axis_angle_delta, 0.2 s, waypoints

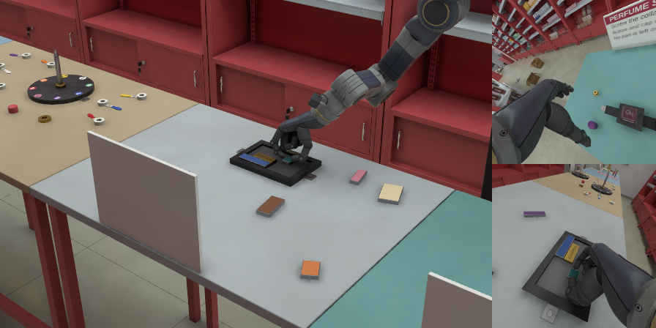R 404 -468 835, 37 -3 -93, -12 -99 -1, 10, tips 17 30 107, 18 63 108, 7 45 62, -10 43 56, -22 42 51. L 539 329 1088, 3 0 -100, -81 -58 -2, 96, tips 15 12 123, 21 -106 124, 4 -106 125, -13 -107 122, -28 -104 102. Base. Camera 1800 213 1695, -76 -43 -49, -49 87 -2

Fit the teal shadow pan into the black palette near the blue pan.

right position: 0.0 0.0 -0.1; rotation: 0.10 0.12 0.99 0.5; thumb: -0.1 -0.1 0.0; index: 0.0 0.1 0.0; middle: 0.0 -0.1 0.1; ring: 0.0 0.0 0.0; little: 0.0 0.0 0.0
left position: 0.0 0.0 0.0
base: 0.0 0.0 0.0
